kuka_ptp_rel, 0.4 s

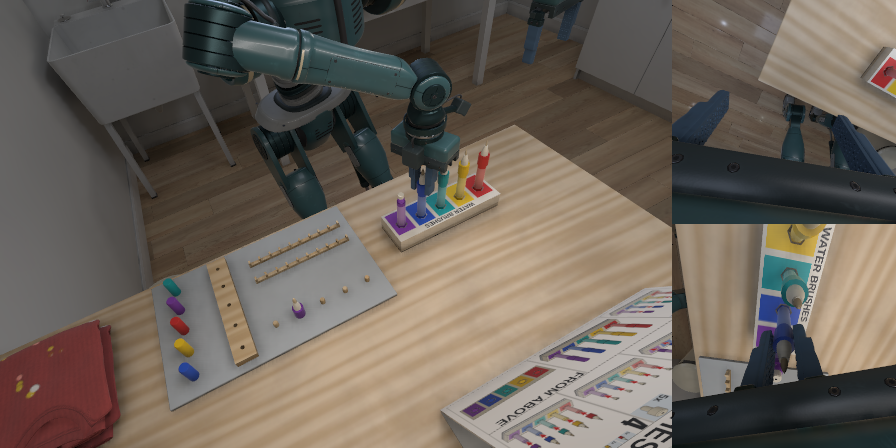R joints 114 20 -124 94 -68 65 141, 476 -89 121, 1 0 -100, 98 17 1, 20. L joints 103 54 -87 98 -81 102 -135, 463 278 244, 0 0 -100, 0 -100 0, 110. Torso joints 364. Base. Camera 829 -492 640, -57 32 -75, 62 77 -14

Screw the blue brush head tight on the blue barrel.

R: PTP_REL {A1 0.67, A2 -0.58, A3 -1.03, A4 -0.15, A5 1.00, A6 -0.61, A7 10.01}
R: GRIP(14.4)
